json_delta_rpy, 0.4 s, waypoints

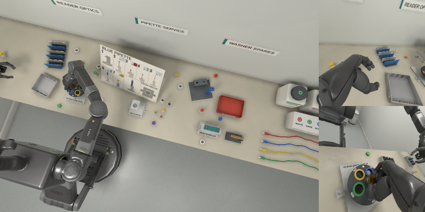R 487 56 69, 0 0 -100, -69 72 0, 15, tips 17 26 106, 17 68 107, 6 43 74, -10 40 66, -21 39 60. L 458 442 142, 14 -66 -74, -98 -20 0, 46, tips 15 -16 124, 23 -77 125, 6 -77 125, -10 -40 66, -21 -39 59. Base. Camera 274 -586 1357, 18 4 -98, 26 -97 0

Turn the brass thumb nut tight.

{"right": {"position": {"x": 0.9, "y": -2.7, "z": -0.1}, "rotation": {"roll": 0.3, "pitch": -0.1, "yaw": -42.9}, "grip": 0.00, "thumb": {"thumb_x": -0.4, "thumb_y": 5.5, "thumb_z": -1.9}, "index": {"index_x": 0.8, "index_y": -8.4, "index_z": -2.7}, "middle": {"middle_x": 0.0, "middle_y": 0.1, "middle_z": -0.4}, "ring": {"ring_x": 0.0, "ring_y": 0.0, "ring_z": -2.0}, "little": {"little_x": -0.2, "little_y": 0.4, "little_z": -0.4}}, "left": {"position": {"x": -0.4, "y": -0.7, "z": 0.4}, "rotation": {"roll": 0.0, "pitch": 0.1, "yaw": 0.0}, "grip": 0.47, "thumb": {"thumb_x": 0.1, "thumb_y": 0.5, "thumb_z": 0.0}, "index": {"index_x": 0.0, "index_y": 0.1, "index_z": 0.0}, "middle": {"middle_x": -0.1, "middle_y": -0.5, "middle_z": -0.5}, "ring": {"ring_x": -0.1, "ring_y": -0.2, "ring_z": -0.8}, "little": {"little_x": 0.3, "little_y": 0.0, "little_z": 0.1}}}
